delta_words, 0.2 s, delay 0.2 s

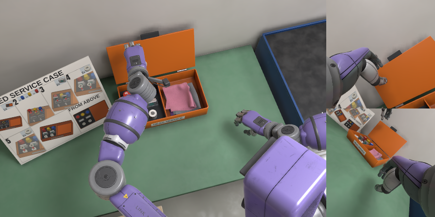R 270 1209 466, -17 97 19, -65 -26 72, 27, tips 15 26 124, 21 68 125, 4 68 125, -13 68 122. L -116 1022 663, -11 86 50, 20 51 -84, 37, tips 15 -21 125, 21 -73 126, 4 -73 125, -12 -73 122. Base. Camera 1300, -2 91 41, 100 3 0

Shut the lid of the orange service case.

R right 0 close 1t501500500i500500500m500500500r500500500 L left 35 up 5 away 50 tipaway 5 ccw 1 tipleft 1 open 1t500500500i500500500m500500500r500500500 B500500500
